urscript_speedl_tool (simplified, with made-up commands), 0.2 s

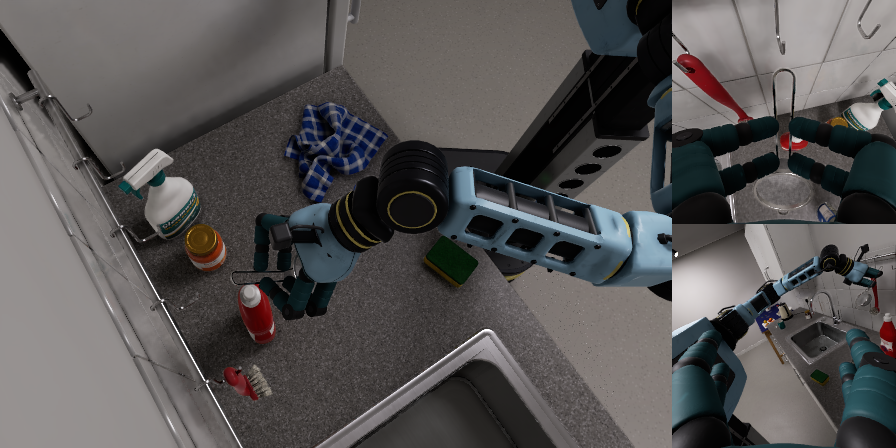R 183 485 693, 26 7 -96, -90 39 -21, 112, tips 19 -66 131, 19 66 131, -19 66 131, -19 -66 131. L -45 619 161, -66 72 -23, -33 0 94, 7, tips 19 11 108, 19 -12 108, -19 -12 108, -19 11 108. Camera 1004, 6 93 35, 100 -6 0

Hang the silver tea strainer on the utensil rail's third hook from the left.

right: speedl(in_tool([0.000, 0.002, 0.000, 0.00, 0.00, 0.00]), a=5)
right: rq_move(0)
right: set_thumb([0.000, 0.000, 0.000])
right: set_index([0.000, 0.000, 0.000])
right: set_middle([0.000, 0.000, 0.000])
right: set_ring([0.000, 0.000, 0.000])
left: speedl(in_tool([0.082, -0.017, 0.067, -0.07, -0.09, 0.04]), a=5)
left: rq_move(255)
left: set_thumb([0.000, 0.000, 0.000])
left: set_index([0.000, 0.000, 0.000])
left: set_middle([0.000, 0.000, 0.000])
left: set_ring([0.000, 0.000, 0.000])
